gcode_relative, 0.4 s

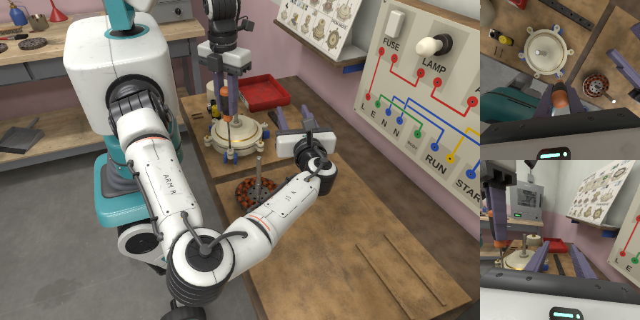R 425 -175 209, 28 96 -6, 96 -28 1, 55. L 271 -94 211, 0 0 -100, 55 -83 0, 29. Base. Camera 68 -761 649, 25 70 -67, 94 -35 -2

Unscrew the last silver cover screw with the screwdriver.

T2 G91 G1 X0.3 Y1.1 Z-0.1 A-0.2 B-0.1 C-46.3 S0.0
